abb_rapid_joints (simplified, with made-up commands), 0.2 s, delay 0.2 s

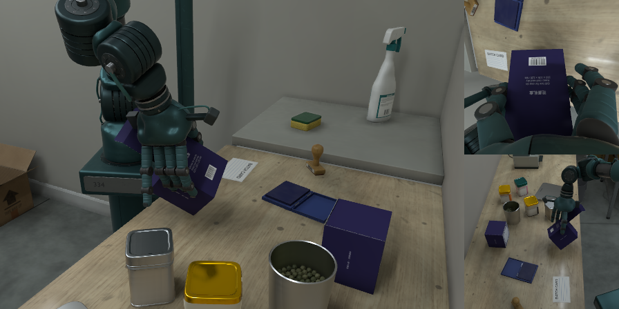R joints -13 30 94 -50 63 73, 465 261 133, -32 28 -91, 90 -21 -38, 98, tips 0 -67 144, 35 62 147, 12 49 148, -12 49 148, -35 104 128. Camera 1151 380 462, -91 -4 -40, -6 100 2
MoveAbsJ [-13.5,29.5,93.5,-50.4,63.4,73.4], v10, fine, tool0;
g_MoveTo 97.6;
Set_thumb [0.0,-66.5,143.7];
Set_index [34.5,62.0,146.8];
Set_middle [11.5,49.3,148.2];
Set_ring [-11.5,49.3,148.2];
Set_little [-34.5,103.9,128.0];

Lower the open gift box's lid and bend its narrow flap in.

MoveAbsJ [-21.9,35.9,80.4,-50.4,79.5,86.0], v300, fine, tool0;
g_MoveTo 82.7;
Set_thumb [0.0,-63.3,144.3];
Set_index [34.5,61.6,146.9];
Set_middle [11.5,46.1,148.3];
Set_ring [-11.5,45.7,148.3];
Set_little [-34.5,103.8,128.0];
